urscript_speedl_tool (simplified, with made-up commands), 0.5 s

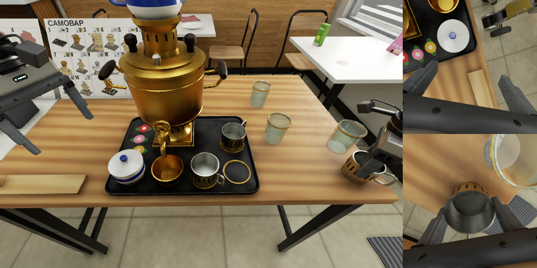R 435 387 265, 0 100 0, 69 0 72, 70. L -276 244 248, 22 97 -13, -49 0 -87, 100. Base. Head 0 46. Camera 440, 0 72 69, 100 0 0

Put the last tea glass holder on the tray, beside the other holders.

right: speedl(in_tool([0.086, -0.077, -0.072, 0.00, 0.00, -0.15]), a=5)
right: rq_move(118)
left: speedl(in_tool([0.000, 0.000, 0.000, 0.00, 0.00, 0.00]), a=5)
left: rq_move(23)
set_base([0.000, 0.000, 0.000])
set_head([0.00, 0.00])
